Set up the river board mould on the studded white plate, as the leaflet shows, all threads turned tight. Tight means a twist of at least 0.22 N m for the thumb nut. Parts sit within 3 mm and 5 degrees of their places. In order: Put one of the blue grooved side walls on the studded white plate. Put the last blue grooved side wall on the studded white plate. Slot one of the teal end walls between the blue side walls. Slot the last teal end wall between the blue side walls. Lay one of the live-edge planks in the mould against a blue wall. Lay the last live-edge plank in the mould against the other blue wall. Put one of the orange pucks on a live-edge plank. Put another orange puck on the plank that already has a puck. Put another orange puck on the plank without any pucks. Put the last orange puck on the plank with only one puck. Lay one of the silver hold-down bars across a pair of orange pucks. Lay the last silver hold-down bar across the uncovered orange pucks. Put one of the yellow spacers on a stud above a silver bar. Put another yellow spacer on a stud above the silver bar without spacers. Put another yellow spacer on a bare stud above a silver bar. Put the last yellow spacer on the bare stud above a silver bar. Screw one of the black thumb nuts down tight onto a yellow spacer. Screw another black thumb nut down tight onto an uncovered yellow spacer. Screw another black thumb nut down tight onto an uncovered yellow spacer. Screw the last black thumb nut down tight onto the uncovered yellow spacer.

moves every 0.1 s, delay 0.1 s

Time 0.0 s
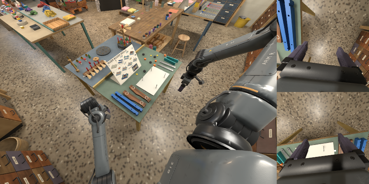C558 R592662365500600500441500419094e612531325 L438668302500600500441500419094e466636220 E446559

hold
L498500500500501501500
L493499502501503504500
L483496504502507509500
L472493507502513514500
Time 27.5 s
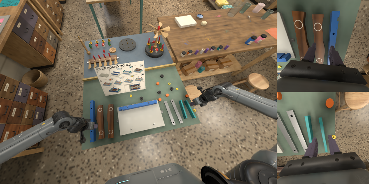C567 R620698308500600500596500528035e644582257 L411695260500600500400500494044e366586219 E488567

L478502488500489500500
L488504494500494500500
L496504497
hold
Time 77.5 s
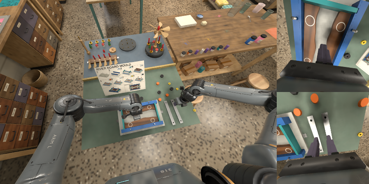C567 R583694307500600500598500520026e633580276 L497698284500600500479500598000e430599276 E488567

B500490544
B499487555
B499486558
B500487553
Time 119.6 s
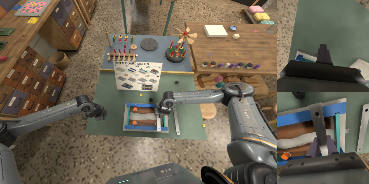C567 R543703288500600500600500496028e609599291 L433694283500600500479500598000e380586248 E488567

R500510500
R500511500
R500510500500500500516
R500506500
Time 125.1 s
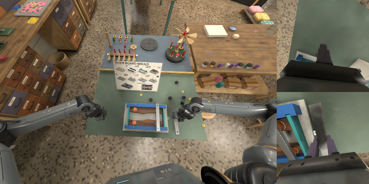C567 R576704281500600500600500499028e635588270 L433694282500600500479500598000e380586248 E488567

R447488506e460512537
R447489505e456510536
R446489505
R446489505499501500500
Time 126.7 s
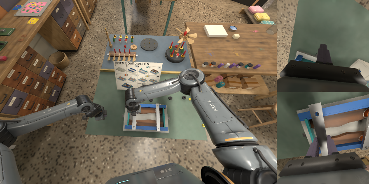C567 R493693290501600500600499496028e558593304 L433694283500600500479500598000e380586248 E488567

R501509500
hold
R500500500
hold
R500500500
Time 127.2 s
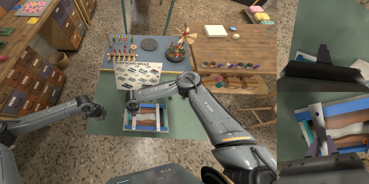C567 R493699290500600500600500496028e557596303 L433694283500600500479500598000e380586248 E488567

R500504500
R501509500
R501511500
R500509500
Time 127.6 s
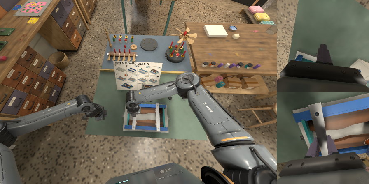C567 R494702290500600500600500496028e557597302 L433694283500600500479500598000e380586248 E488567

R500505500
hold
hold
hold
R500505500
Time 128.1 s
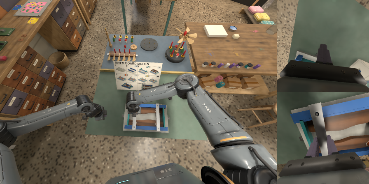C567 R494704290500600500600500496028e557599302 L433694283500600500479500598000e380586248 E488567

R500510500
R500511500
R500510501500500500514
R500506500
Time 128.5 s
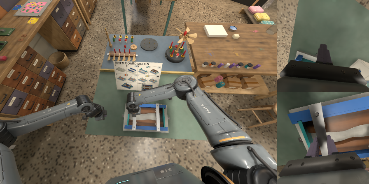C567 R494707290500600500600500496028e556601301 L433694283500600500479500598000e380586248 E488567

hold
R500501500
hold
hold
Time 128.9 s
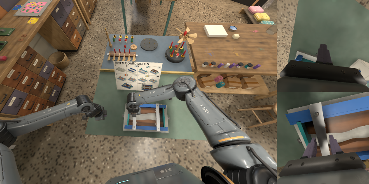C567 R494709290500600500600500496042e556602300 L433694283500600500479500598000e380586248 E488567

R500492500
R501484502
R503478510500501500500
R505476518500503500500
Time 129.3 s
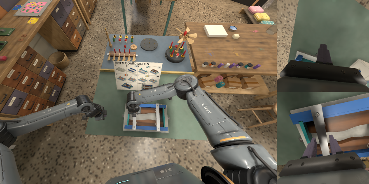C567 R494704291500600500600500496042e557600301 L433694283500600500479500598000e380586248 E488567

R508483528500508500500
R511495536500513500500
R513501544500516500500
R515503549500516500500
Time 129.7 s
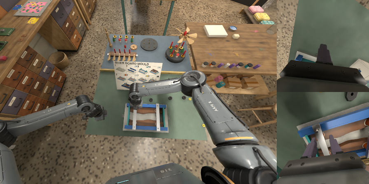C567 R498699304500600500598500481042e562595303 L433694283500600500479500598000e380586248 E488567

R515504552500516500500
R515505551500516500500
R514505544500516500500
R511508538501515500500
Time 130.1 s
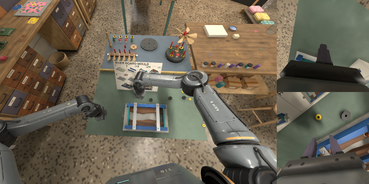C567 R504701327500600499590500457042e564595303 L433694283500600500479500598000e380586248 E488567

R508517530501510500500
R506525522
R504525511
R501519504
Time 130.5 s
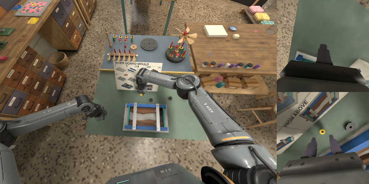C567 R508707338500600500584500446042e558599301 L433694283500600500479500598000e380586248 E488567

R500510501
hold
R500500500
hold
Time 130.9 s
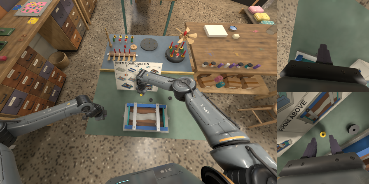C567 R508713339500600500585500447042e555602300 L433694283500600500479500598000e380586248 E488567

R500501499
R500505500
R500511500
R500518499
R500523500
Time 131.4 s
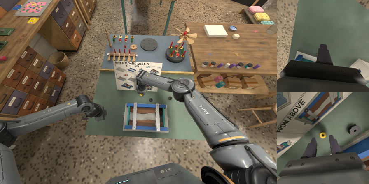C567 R508715339500600500585500447042e554604299 L433694283500600500479500598000e380586248 E488567

R501520500
R500514500
R500507501500501500500
hold
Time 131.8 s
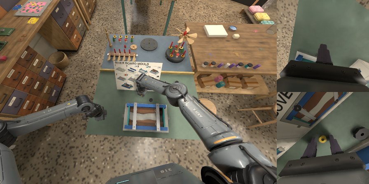C567 R508723339500600500585500447042e548610295 L433694283500600500479500598000e380586248 E488567

R500500500
R501500500500500500460
R500500500500500500460
R499500500500500500460
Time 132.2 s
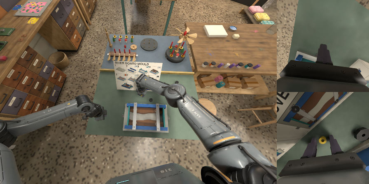C567 R508724339500600500584500446042e547610294 L433694283500600500479500598000e380586248 E488567

hold
hold
R501500500500500500470
hold
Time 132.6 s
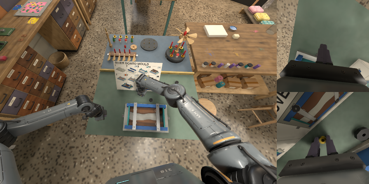C567 R508724339500600500584500446023e547610294 L433694283500600500479500598000e380586248 E488567

hold
hold
hold
R499493500
R498485497
